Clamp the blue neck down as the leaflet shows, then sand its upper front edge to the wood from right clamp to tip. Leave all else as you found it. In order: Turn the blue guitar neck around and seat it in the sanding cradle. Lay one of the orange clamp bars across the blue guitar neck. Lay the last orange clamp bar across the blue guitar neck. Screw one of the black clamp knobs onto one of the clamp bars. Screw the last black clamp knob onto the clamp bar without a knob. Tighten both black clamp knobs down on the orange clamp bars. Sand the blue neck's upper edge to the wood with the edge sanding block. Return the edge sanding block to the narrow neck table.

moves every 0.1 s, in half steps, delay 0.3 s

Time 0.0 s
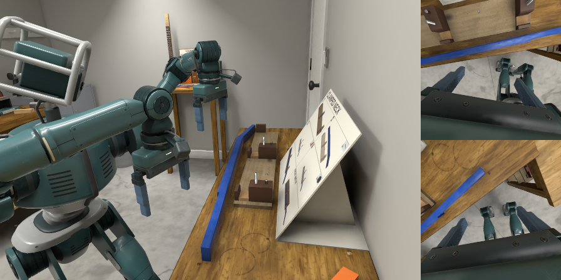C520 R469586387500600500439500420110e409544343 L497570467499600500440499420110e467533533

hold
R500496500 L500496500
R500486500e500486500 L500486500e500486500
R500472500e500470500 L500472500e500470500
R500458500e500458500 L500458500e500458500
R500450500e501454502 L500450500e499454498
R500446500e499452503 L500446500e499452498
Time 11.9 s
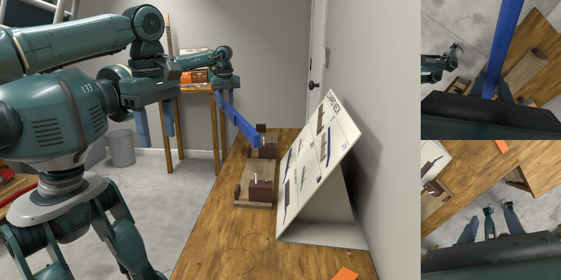C520 R469551387500600500439500420056e409509343 L511577544500600500599500515025e438534559

L484496610502474499500e494502501
L480494606502470499500
L479496599503468501500
L477500590503468501500
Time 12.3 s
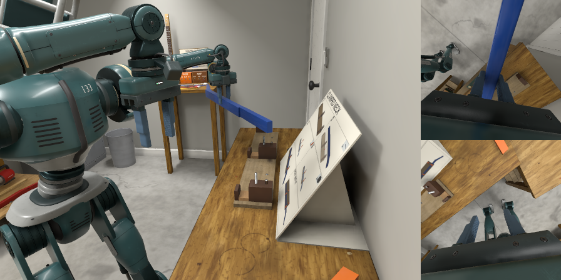C520 R469551387500600500439500420056e409509343 L510577567500600499595500530025e435533559

L479504580503466501500
L480504568502464499500
L484504556502464499500
L485506544502464499500
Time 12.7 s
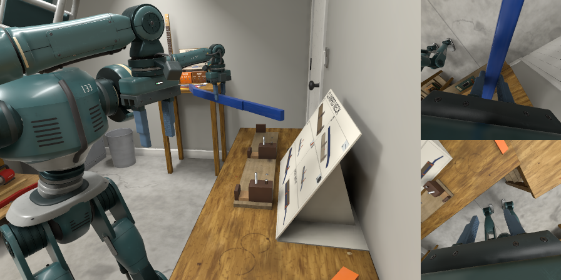C520 R469551387500600500439500420056e409509343 L505577587500600499586500551025e436533559

L488506532501464502500
L488506523501464502500
L491506515500464500500e503510501
L494506507500464500500
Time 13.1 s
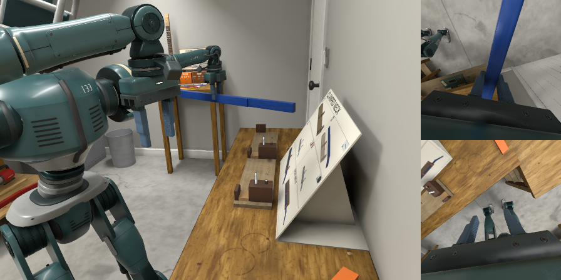C520 R469551387500600500439500420056e409509343 L502580599500600500566500575025e438533559

L500506500499464498500
L504504494500466500500
L505504487500466500500
L511506480498464501500
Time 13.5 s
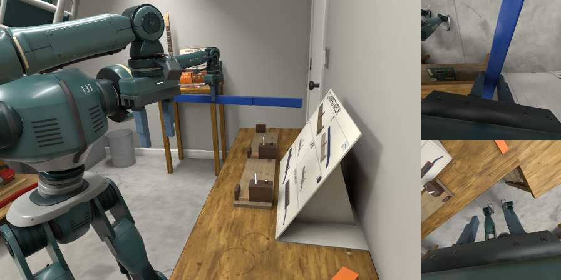C520 R469551387500600500439500420056e409509343 L501581601500600500546500589025e438534559

L513506475497464499500
L518506468500466500500
L520504462500466500500
L526502455500464500500
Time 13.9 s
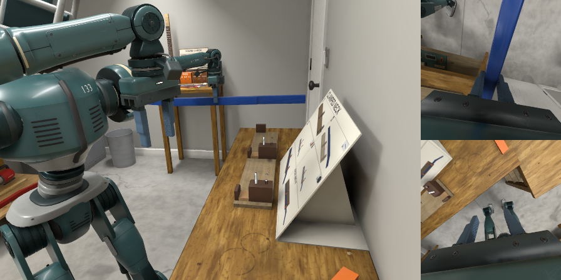C520 R469551387500600500439500420056e409509343 L502583599500600500520500598026e438534559

L531500451498464501500e505504498
L533498443498466501500e515508500
L537496437499468498500
L539496432500468500500
